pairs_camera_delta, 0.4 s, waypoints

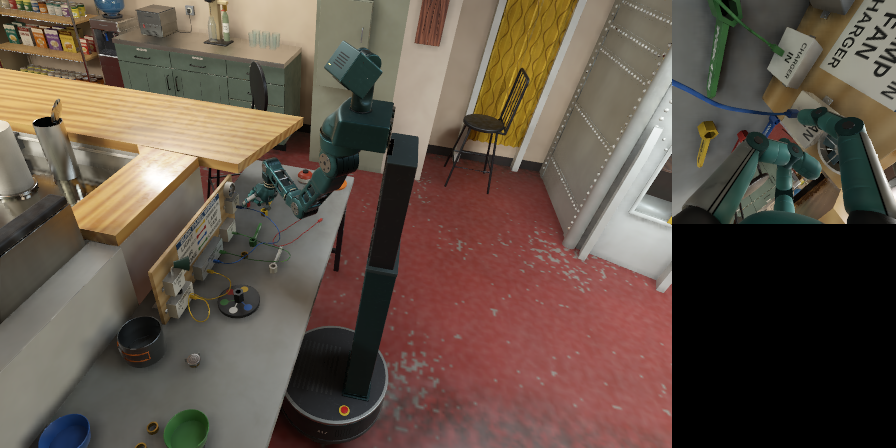R -394 -92 1868, -73 45 52, -66 -68 -34, 39, tips 0 29 106, 24 14 152, -24 14 152. Base. Camera 1269, 8 -79 -61

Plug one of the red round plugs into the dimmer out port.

position x=+18 y=-13 z=-13 rotation rx=+0.3 ry=-0.3 rz=+0.2 grip=-1 thumb thumb_x=+0 thumb_y=+0 thumb_z=-1 index index_x=+0 index_y=+0 index_z=+0 middle middle_x=+0 middle_y=+0 middle_z=+0 | base forward=+0 left=+0 turn_left=+0.0
